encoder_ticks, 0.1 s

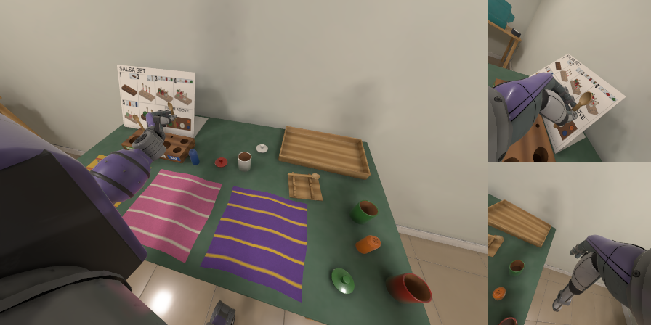R joints 84 75 -42 116 -109 83 -144, 477 -329 313, 0 0 -100, 100 0 0, 96, tips 15 -12 123, 21 106 124, 4 106 125, -13 107 122. L joints 11 43 15 96 -24 -35 143, 514 578 172, 96 5 -28, 1 -99 -13, 5, tips 16 -35 124, 24 -55 126, 7 -55 125, -10 -43 56. Torso joints 472. Base. Head 28 48. Camera 135 37 539, 59 31 -74, 47 -88 0
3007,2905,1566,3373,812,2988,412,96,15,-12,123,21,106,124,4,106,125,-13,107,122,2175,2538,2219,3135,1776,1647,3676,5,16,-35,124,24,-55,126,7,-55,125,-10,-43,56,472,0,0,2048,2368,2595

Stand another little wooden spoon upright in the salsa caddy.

3006,2904,1565,3372,811,2988,411,96,15,-12,123,21,106,124,4,106,125,-13,107,122,2210,2487,2283,3043,1731,1737,3708,0,17,-47,120,23,-50,124,6,-50,123,-10,-43,56,472,0,0,2048,2368,2595
